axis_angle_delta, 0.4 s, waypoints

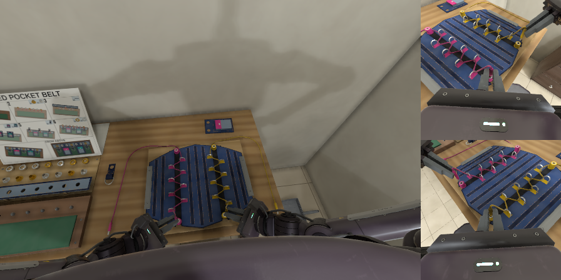R 279 -93 916, 43 62 -65, 81 -59 -3, 8. L 276 101 916, 45 -64 -62, -82 -58 0, 8. Base. Camera 124 -8 1592, 57 -7 -82, -12 -99 0

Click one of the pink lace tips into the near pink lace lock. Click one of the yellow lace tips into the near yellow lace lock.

right position: -0.2 0.2 -0.2; rotation: 0.41 -0.77 0.49 3.8; gripper: 0.0
left position: 0.0 -0.1 -0.1; rotation: -0.95 -0.28 -0.15 0.6; gripper: 0.0
base: 0.0 0.0 0.0
